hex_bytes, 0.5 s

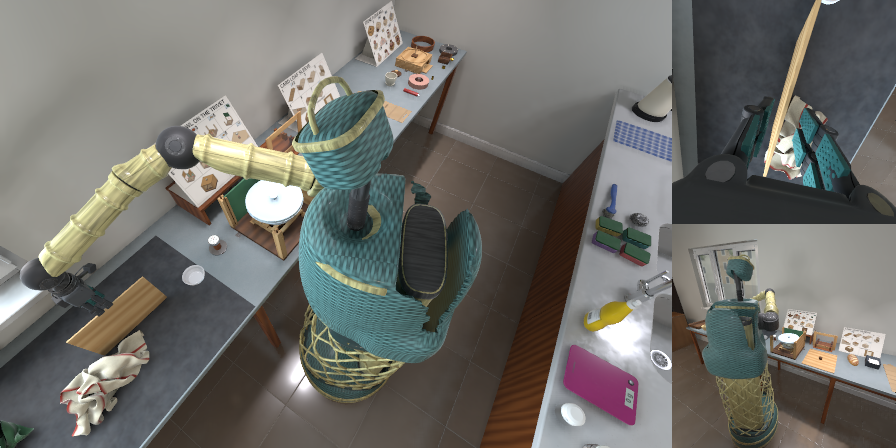R -748 993 344, 0 100 0, 81 0 -59, 37. Base. Camera 1237, 2 83 56, 100 -2 0

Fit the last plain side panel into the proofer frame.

7F88148C37FE8027EFAB3800800800
